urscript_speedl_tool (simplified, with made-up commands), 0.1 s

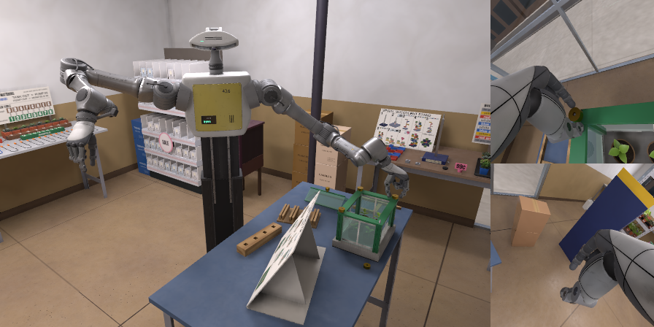R -546 412 1047, 0 100 0, -12 0 -99, 21, tips 14 24 134, 17 77 136, 7 47 80, -11 43 71. L 635 665 1271, 0 100 0, -99 0 17, 17, tips 15 -27 134, 16 -74 136, 7 -47 80, -11 -44 71. Base. Camera 851, -1 37 93, 100 2 0

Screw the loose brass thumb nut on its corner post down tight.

right: speedl(in_tool([0.000, -0.007, -0.003, 0.00, 0.00, 0.00]), a=5)
right: rq_move(203)
right: set_thumb([0.000, 0.000, 0.000])
right: set_index([0.000, 0.000, 0.000])
right: set_middle([0.000, 0.000, 0.000])
right: set_ring([0.000, 0.000, 0.000])
left: speedl(in_tool([-0.007, -0.002, -0.003, 0.00, 0.00, 0.00]), a=5)
left: rq_move(214)
left: set_thumb([0.000, 0.000, 0.000])
left: set_index([0.000, 0.000, 0.000])
left: set_middle([0.000, 0.000, 0.000])
left: set_ring([0.000, 0.000, 0.000])
set_base([0.000, 0.000, 0.00])
